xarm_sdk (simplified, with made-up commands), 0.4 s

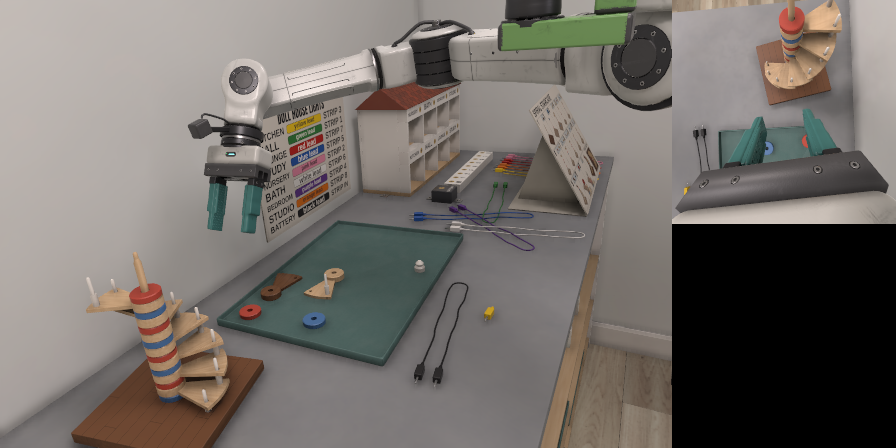R 891 148 227, -7 47 -88, 99 16 1, 52. Base. Camera 351 672 509, 51 -77 -38, -85 -51 -10
arm.set_servo_cartesian([891.0, 148.2, 227.4, 179.5, -28.5, 99.3])
arm.set_gripper_position(469)
base.move(0.0, 0.0, 0.0)

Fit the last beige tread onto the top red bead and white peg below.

arm.set_servo_cartesian([880.6, 39.3, 177.0, 179.8, -20.3, 108.0])
base.move(0.2, -0.2, 0.0)
